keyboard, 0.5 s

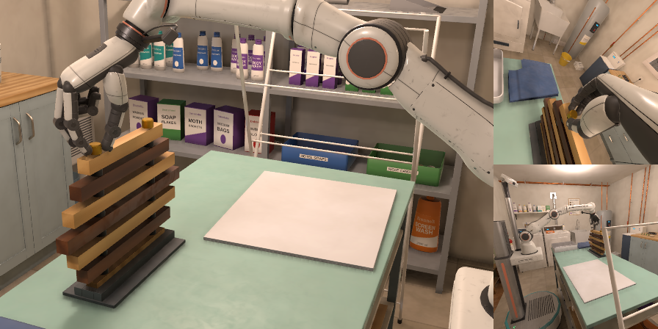R -271 353 1063, 0 100 0, -92 0 -40, 17, tips 21 47 177, 34 85 178, 9 85 178, -14 57 92, -30 55 83. Base. Camera 664, 1 34 94, 100 -2 0

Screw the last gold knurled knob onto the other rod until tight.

> d1 r1 s1 e26 x16 thumb 0 2 -1 index 0 -3 -1 middle 0 -3 -1 ring 0 1 -6 little 0 2 -5
